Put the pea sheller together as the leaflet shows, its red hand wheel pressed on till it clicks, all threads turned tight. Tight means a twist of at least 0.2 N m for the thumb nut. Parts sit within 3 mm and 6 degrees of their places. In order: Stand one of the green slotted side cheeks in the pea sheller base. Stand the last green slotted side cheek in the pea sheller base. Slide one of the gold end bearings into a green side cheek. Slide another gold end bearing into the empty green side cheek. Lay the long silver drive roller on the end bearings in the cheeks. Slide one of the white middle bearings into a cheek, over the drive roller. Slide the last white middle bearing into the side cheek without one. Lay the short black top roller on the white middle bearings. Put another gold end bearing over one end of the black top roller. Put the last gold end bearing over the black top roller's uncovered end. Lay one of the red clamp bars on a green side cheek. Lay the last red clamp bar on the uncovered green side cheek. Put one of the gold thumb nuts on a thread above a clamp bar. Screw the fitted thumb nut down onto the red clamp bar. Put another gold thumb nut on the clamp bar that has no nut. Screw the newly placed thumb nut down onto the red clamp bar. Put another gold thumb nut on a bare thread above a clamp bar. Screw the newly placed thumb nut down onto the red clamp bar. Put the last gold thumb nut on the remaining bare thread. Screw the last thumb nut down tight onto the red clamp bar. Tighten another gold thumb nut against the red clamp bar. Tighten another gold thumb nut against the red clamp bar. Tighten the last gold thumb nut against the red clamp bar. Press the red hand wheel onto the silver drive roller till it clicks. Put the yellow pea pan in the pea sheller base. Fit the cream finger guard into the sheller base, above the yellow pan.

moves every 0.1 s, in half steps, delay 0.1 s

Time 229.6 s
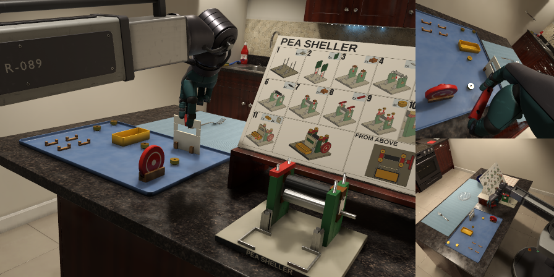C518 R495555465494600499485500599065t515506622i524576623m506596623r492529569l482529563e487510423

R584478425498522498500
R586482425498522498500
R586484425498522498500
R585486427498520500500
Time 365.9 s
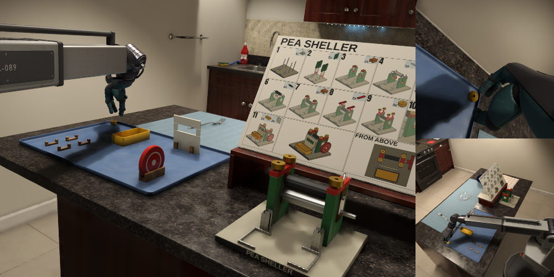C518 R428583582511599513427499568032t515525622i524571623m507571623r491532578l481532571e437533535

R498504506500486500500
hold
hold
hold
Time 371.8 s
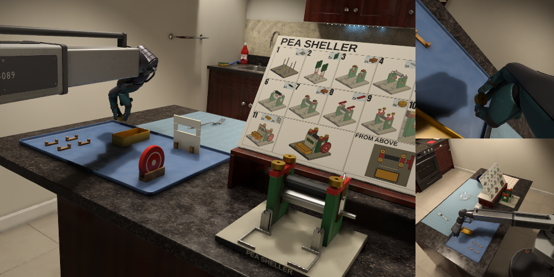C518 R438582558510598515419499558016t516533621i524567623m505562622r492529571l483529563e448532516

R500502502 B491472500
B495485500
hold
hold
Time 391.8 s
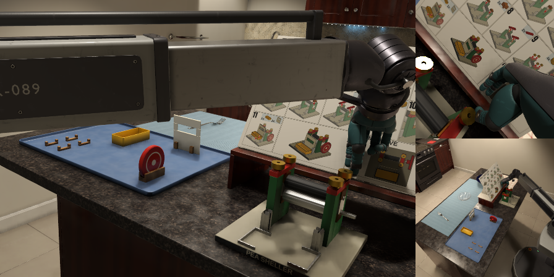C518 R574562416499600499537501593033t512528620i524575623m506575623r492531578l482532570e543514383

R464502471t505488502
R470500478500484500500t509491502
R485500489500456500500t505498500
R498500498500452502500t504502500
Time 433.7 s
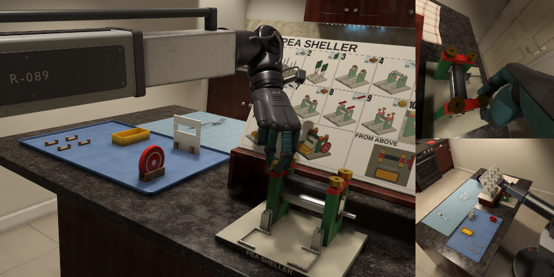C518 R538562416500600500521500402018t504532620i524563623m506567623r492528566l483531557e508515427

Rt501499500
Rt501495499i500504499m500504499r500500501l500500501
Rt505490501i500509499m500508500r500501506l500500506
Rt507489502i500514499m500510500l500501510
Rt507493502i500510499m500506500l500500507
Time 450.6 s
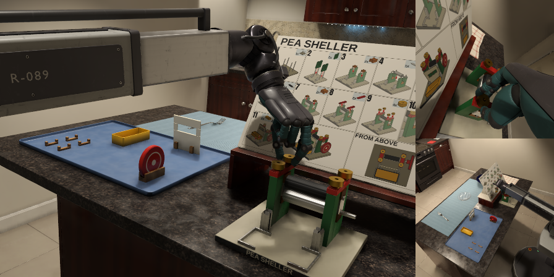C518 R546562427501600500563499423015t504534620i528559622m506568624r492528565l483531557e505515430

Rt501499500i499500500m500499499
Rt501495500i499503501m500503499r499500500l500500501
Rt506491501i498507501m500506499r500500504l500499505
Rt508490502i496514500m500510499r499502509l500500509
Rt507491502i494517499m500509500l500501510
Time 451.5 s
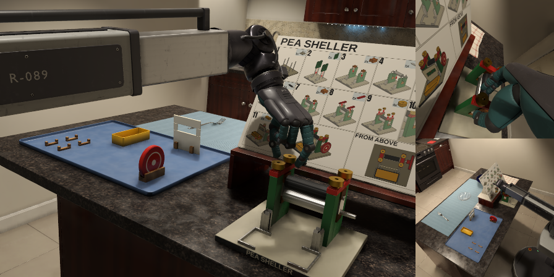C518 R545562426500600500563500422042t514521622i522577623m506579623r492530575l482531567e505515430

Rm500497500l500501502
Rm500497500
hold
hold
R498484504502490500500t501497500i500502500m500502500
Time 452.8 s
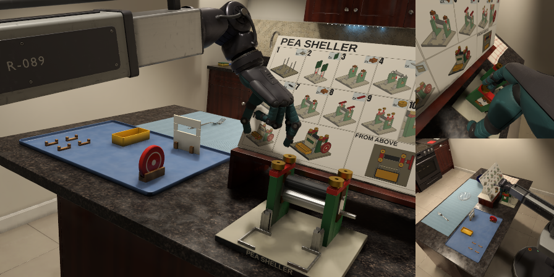C518 R534554435496599509588508453078t515501622i524594622m507594623r491531578l482532570e491507425

R447500538515464509500
R447504538515464509500
R445506538515466509500
R443508539517466509500
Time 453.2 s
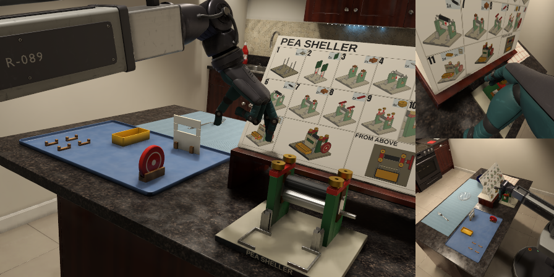C518 R522554444488598516596516478093t515491622i524603619m507604623r491531578l482532570e483506422

R441510537517466509500
R441512537517466509500
R443514535517466509500
R441514535519466511500
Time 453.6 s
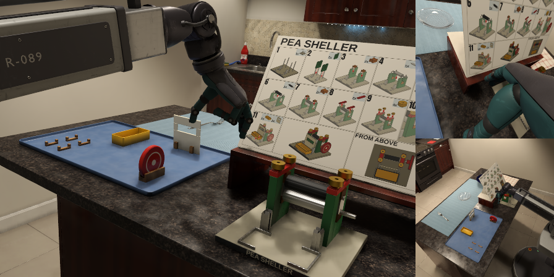C518 R509556452478595522597522505093t515490622i524603619m507605623r491531578l482532570e476508419

R440516533519466511500
R442516533517466509500
R442518531517466509500
R444520528517466509500
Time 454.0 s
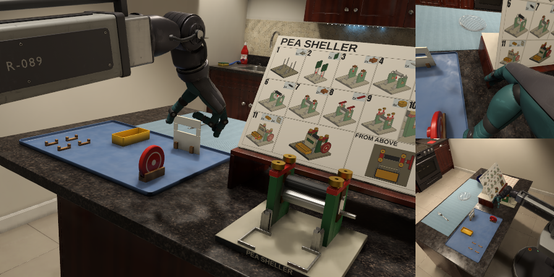C518 R496559459466590526592525531093t515490622i524603619m507605623r491531578l482532570e471512417

R446520526519466509500
R448520526517466511500
R452520524517466511500
R456524522515464511500
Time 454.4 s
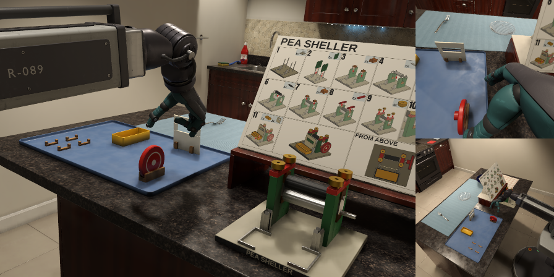C518 R483563465455585527579525556093t515490622i524603619m507605623r491531578l482532570e468517416

R461524517513466509500
R475522514509470509500
R487518509505476510500
R496512502502486506500
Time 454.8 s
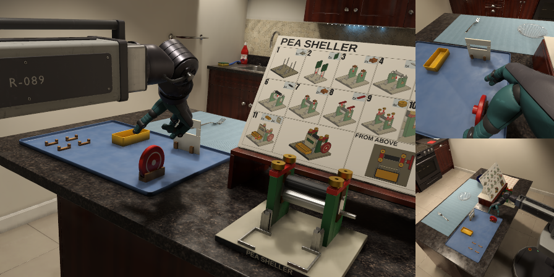C518 R474567469444580522562523575093t515490622i524603619m507605623r491531578l482532570e470524417

hold
hold
hold
hold
R502516500
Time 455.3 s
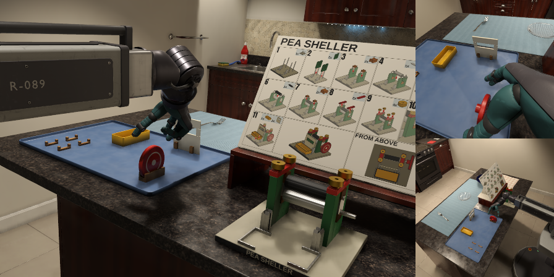C518 R474568469441578519557524579093t515490622i524603619m507605623r491531578l482532570e472525418

R504532500
R504546500
R504550498
R504550498
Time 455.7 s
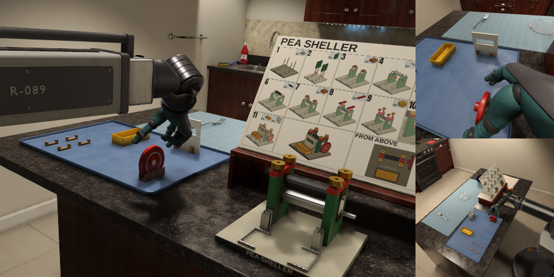C518 R474574469440578519557524579093t515490622i524603619m507605623r491531578l482532570e472530418

R504544498
R502536498
R502528500
R502516500498500500500
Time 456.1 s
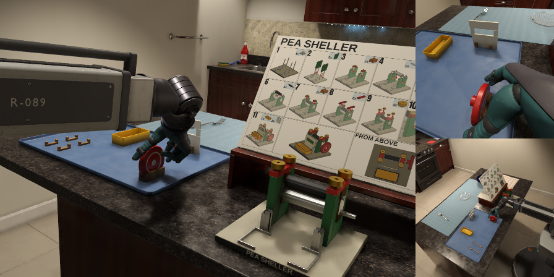C518 R474583469440578519557524579093t515490622i524603619m507605623r491531578l482532570e473537418

hold
hold
hold
Rt500504500i500497501m500497500
Rt500507500i500494502m500493500
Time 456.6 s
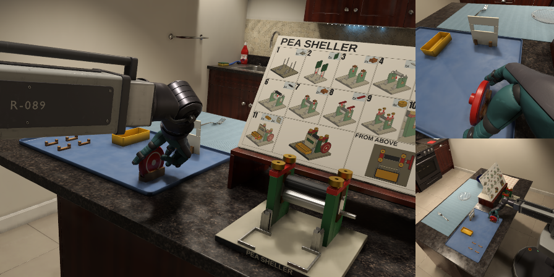C518 R474585469440578518557525579093t515490622i524603619m507605623r491531578l482532570e473539418

Rt500510500i500491503m500490500
Rt500510500i500494502m500489500
Rt500505500i500495501m500496500
Rt500499500i500501500m500501500
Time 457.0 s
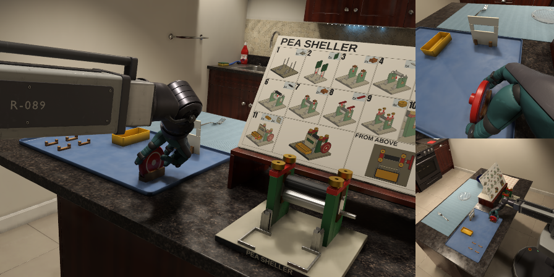C518 R474585469440578518557525579081t515499622i524595622m506595623r491531578l482532570e473539418

Rt500515501i500493502m500494500r500499498l500500499
Rt501531498i499485502m500485499r500499496l501499497
Rt502543494i499478502m499479498l501499496
Rr500499496l502499496
Rt503543493i498480502m500480498r500499496l502500496
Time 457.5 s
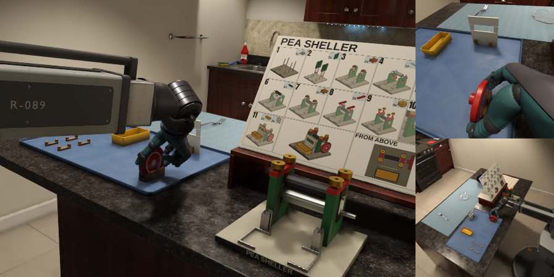C518 R474585469440578518557525579076t515501622i524593622m505591623r492530575l483531566e473539418

Rt503540493i498481501m501482498r500499496l501500496
Rt503538494i498482502m501483498r500499496l501499496
Rt502535495i498484502m501486499r500499496l500499496
Rt502530497i498486502m501489499r500499496
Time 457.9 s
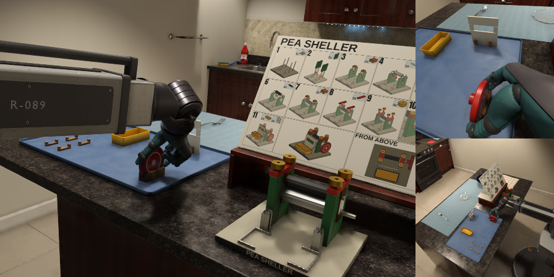C518 R474585469441578518557525579076t515501623i525593622m505591623r492529571l484530561e473539418

Ri498489501l501499504
hold
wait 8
R500482500
R504460500
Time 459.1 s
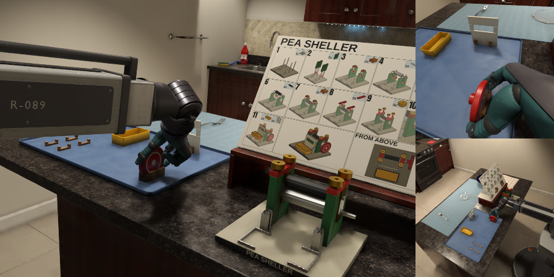C518 R474585469441578518557525579076t515501623i524594622m505591623r492528570l484529562e473539418

R513440493502500500500
R527432482504500498500
R546428466504500498500
R563430455504500498500
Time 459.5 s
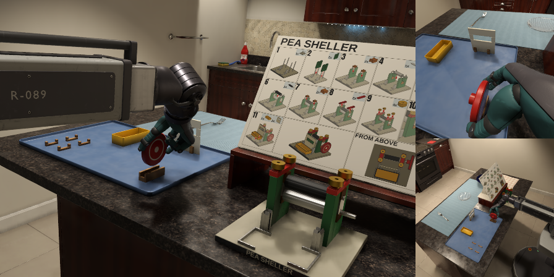C518 R476574467441579519557523579076t515501623i524594622m505591623r492528570l484529562e474530416

R574434448506500498500
R578438446
R580440444504500500500
R578444444504500498500
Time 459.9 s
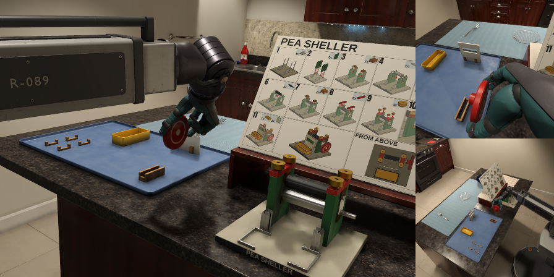C518 R490560457443579522558519579076t515501623i524594622m505591623r492528570l484529562e485519407

R578446442504500498500
R580448442504500498500
R584450441504500498500
R584452441504500498500
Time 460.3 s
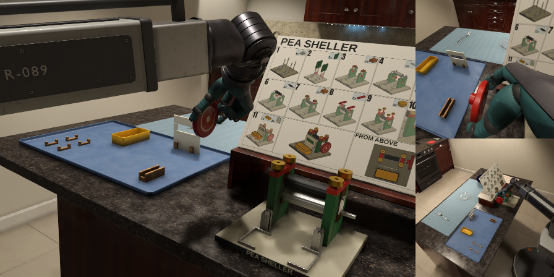C518 R506549445444579525558516580076t515501623i524594622m505591623r492528570l484529562e498510397

R584456441504500498500
R586458439504500498500
R586464439502500498500
R586468439502500498500
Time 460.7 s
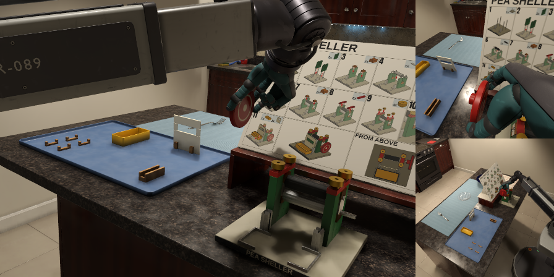C518 R524539433446580527559512580076t515501622i524594622m505591623r492528570l484529562e514503387

R587474437504500498500
R589478435504500498500
R589488435504500496500
R589496437504502496500
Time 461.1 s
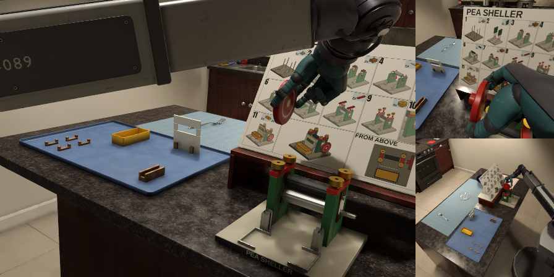C518 R542533419447580529559510580076t515501622i524594622m505591623r492528570l484529562e531498376

R589510437504502496500
R587522437504500498500
R582542441504500498500
R576558446504502496500
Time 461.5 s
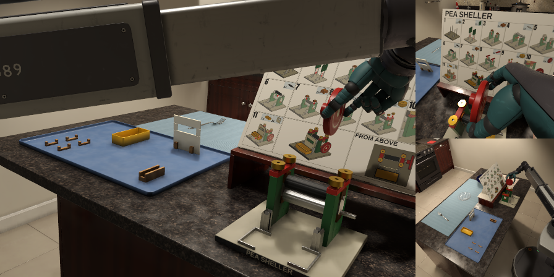C518 R561535406449580532559506580076t515501622i524594622m505591623r492528570l484529562e547500364

R565574453
R551586462502500496500
R538598473502500498500
R529602482502502498500
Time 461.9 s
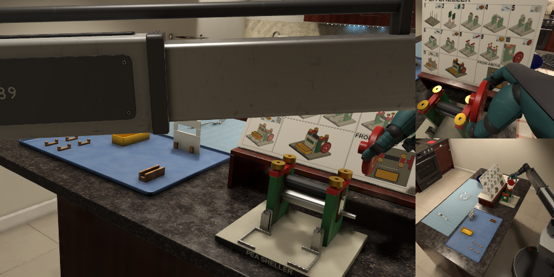C518 R574549396451580534560502580076t515501622i524594622m505591623r492528570l484529562e560513354

R519606486
R511602491
R506582496500500498500
R502556498
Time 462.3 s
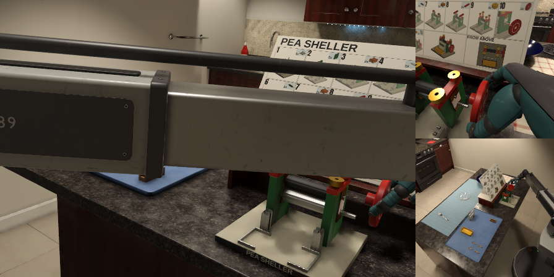C518 R579571393452580535560501580076t515501622i524594622m505591623r492528570l484529562e564532351

R500526500500500498500
R500508502
hold
hold
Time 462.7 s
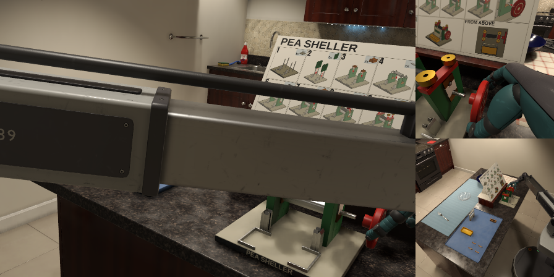C518 R579579392452580536560500580076t515501622i524594622m505591623r492528570l484529562e564539351

hold
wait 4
R496498504496502498500
R492498505492506497500
R489498507492504497500
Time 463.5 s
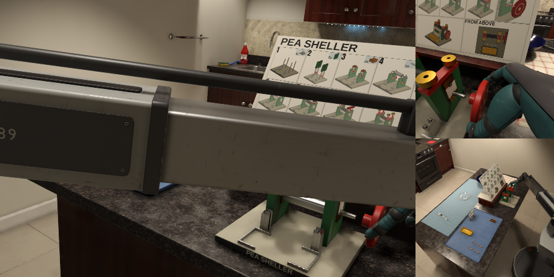C518 R579578393454581535561501579076t515501622i524594622m505591623r492528570l484529562e563538351

R489498509
R493500509
R496500506
R494500506
